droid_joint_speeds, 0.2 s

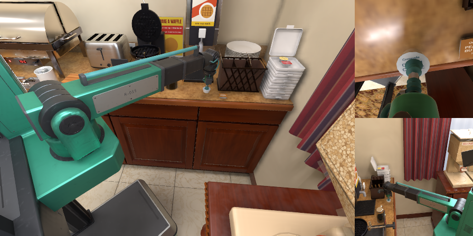R joints -5 84 106 114 0 -84 -42, 743 63 912, 0 0 -100, 73 -68 0, 0. Torso joints 677. Camera 65 -479 1474, 47 56 -68, 77 -64 0

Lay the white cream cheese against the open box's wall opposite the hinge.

[0.00, 0.08, -0.003, -0.003, 0.00, -0.08, 0.00, 1.00, 0.000]
